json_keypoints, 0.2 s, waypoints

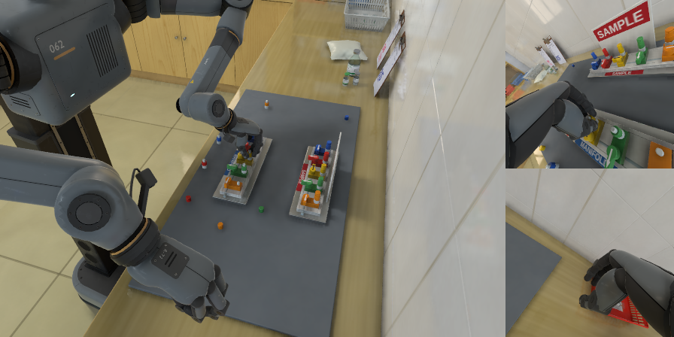R 611 -352 251, 1 1 -100, 100 3 1, 28, tips 17 24 123, 25 68 125, 6 69 124, -13 40 67. L 464 163 78, 1 2 -100, -54 -84 -3, 5, tips 17 -36 123, 24 -58 124, 6 -58 124, -13 -42 57. Base. Camera 786 -546 755, -29 66 -69, 92 40 0
{"right": {"points": [609.9, -353.3, 370.7, 587.1, -353.1, 250.6, 634.6, -351.5, 250.9], "thumb": [16.7, 24.5, 123.3], "index": [25.5, 68.4, 125.1], "middle": [5.6, 68.7, 124.5], "ring": [-13.1, 40.2, 66.5]}, "left": {"points": [462.8, 160.2, 197.7, 457.5, 152.4, 77.4, 470.9, 173.6, 78.1], "thumb": [17.0, -36.5, 123.2], "index": [24.5, -57.7, 123.9], "middle": [5.6, -58.3, 124.0], "ring": [-13.5, -42.4, 57.3]}, "base": [0.0, 0.0, 0.000]}

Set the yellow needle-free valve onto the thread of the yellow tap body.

{"right": {"points": [610.4, -352.9, 370.8, 587.5, -352.8, 250.6, 635.2, -351.3, 251.0], "thumb": [16.6, 24.5, 123.2], "index": [25.4, 68.5, 125.0], "middle": [5.6, 68.8, 124.4], "ring": [-13.3, 39.8, 66.3]}, "left": {"points": [460.5, 162.0, 197.4, 451.8, 161.8, 77.3, 471.6, 165.0, 77.6], "thumb": [21.0, -63.1, 111.3], "index": [23.6, -46.1, 119.2], "middle": [5.6, -45.1, 117.3], "ring": [-13.3, -41.6, 56.9]}, "base": [0.2, 0.0, -0.001]}
